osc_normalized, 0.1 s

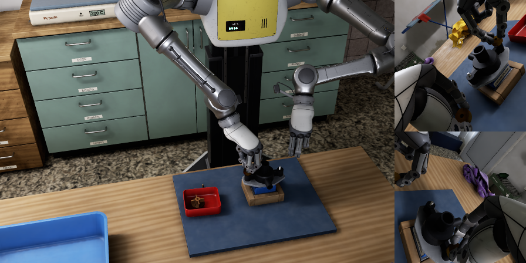R 603 -100 141, -1 -2 -100, 77 63 -2, 6, tips 17 40 135, 26 62 136, 6 62 136, -11 43 71. L 538 67 126, 0 0 -100, -96 28 0, 17, tips 16 -33 134, 26 -66 135, 7 -66 135, -11 -47 60. Base. Camera 1642 -367 1061, -80 9 -59, 13 99 -3

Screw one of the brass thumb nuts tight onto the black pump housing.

[0.006, -0.001, 0.004, 0.000, -0.009, 0.193, 0.88, 0.000, 0.000, 0.000, 0.000, 0.000, 0.000, 0.000, 0.000, 0.000, 0.000, 0.000, 0.000, 0.000, 0.000, 0.000, 0.000, 0.000, 0.000, 0.95, 0.000, 0.000, 0.000, 0.000, 0.000, 0.000, 0.000, 0.000, 0.000, 0.000, 0.000, 0.000, 0.000, 0.000, 0.000]
